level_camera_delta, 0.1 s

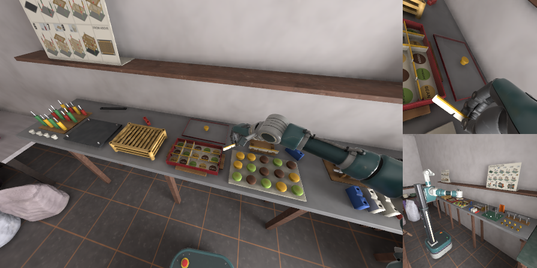R 159 477 403, -1 100 8, -46 -7 89, 0, tips 15 41 124, 24 54 125, 6 54 125, -10 42 56, -22 42 51. Base. Head 9 46. Camera 542, 0 72 70, 100 0 0

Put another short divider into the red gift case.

R469499494501482500500t501511496i499495498m500494497r500500500l500500500 B500500500
